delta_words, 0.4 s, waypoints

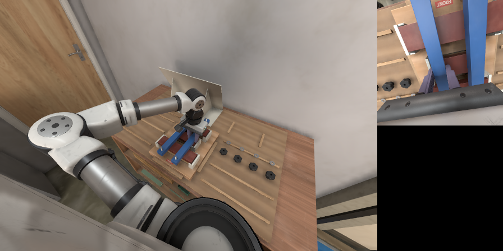R 21 487 383, 0 100 0, -84 0 55, 28. Base. Camera 590, 0 72 69, 100 0 0

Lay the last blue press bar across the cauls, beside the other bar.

R down 1 tipaway 1 open 17 B500500500
